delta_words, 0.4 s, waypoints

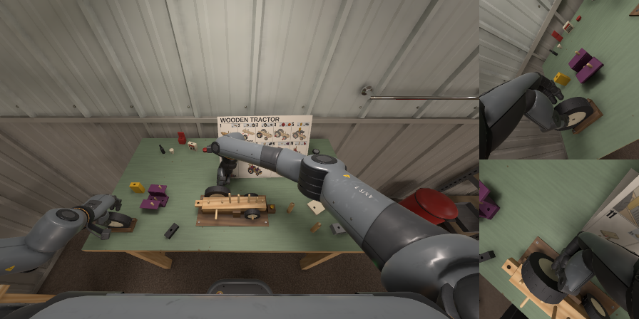R -85 642 369, -13 55 -83, -20 80 56, 0, tips 23 44 80, 24 48 124, 6 44 75, -13 40 67. L -460 589 235, -29 96 1, -1 1 -100, 34, tips 17 -23 123, 26 -72 124, 6 -74 124, -15 -74 121. Base. Head 0 50. Camera 1527, 0 77 64, 100 0 0

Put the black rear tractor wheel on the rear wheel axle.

R near 2 tipaway 0t501500500i500500500m500500500r500500500 L left 1 down 20 near 1 open 2t500502500i500500500m500501500r500500500 B500500500
